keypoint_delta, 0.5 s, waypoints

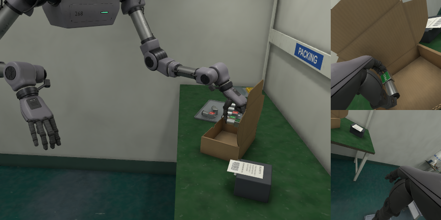R -379 456 832, 0 100 0, 71 0 -70, 96, tips 15 -12 123, 26 105 124, 5 106 125, -16 106 122, -40 102 103. L 315 526 1148, 0 100 -1, -85 0 52, 64, tips 15 -8 124, 24 -87 126, 5 -86 125, -12 -42 57, -28 -40 52. Base. Camera 1434, 1 39 92, 100 -2 0

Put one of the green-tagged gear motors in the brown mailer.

R500501501500499501500500501 L501524504513501492488501507t504458491i498520498m500521495r500500500l500500500 B500500500
